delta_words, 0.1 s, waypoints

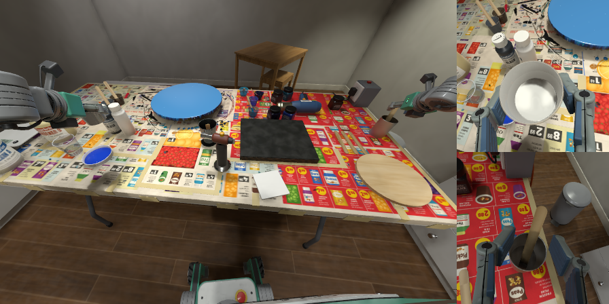R 697 345 551, 36 64 68, 89 0 -46, 45. L -408 255 396, -18 60 78, 97 0 23, 58. Base. Head -4 47. Camera 479, 0 74 67, 100 0 0

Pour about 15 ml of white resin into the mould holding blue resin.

R left 2 up 6 near 4 tipaway 0 L left 85 down 57 near 14 ccw 9 close 3 B500500500 E497500
